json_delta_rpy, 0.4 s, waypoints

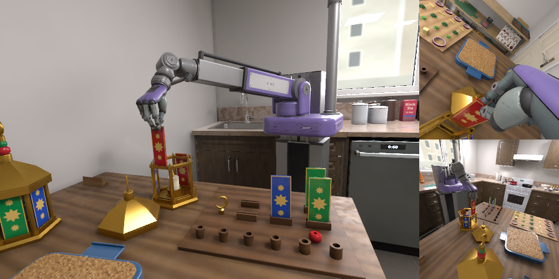R 789 -157 1119, 1 3 -100, 97 24 1, 0, tips 15 41 121, 23 53 121, 6 53 122, -8 29 64, -17 31 56. Base. Camera 1231 412 1200, -76 -62 -19, -62 78 -6

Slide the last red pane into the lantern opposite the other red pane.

{"arm": {"position": {"x": -0.3, "y": 0.4, "z": -61.7}, "thumb": {"thumb_x": 9.4, "thumb_y": 46.1, "thumb_z": -39.0}, "index": {"index_x": -6.7, "index_y": -27.8, "index_z": -15.9}, "middle": {"middle_x": -2.2, "middle_y": -24.9, "middle_z": -17.9}, "ring": {"ring_x": -0.3, "ring_y": 0.3, "ring_z": -1.7}, "little": {"little_x": 0.6, "little_y": 0.0, "little_z": 0.8}}, "base": {"forward": 0.0, "left": 0.1, "turn_left": 0.0}}
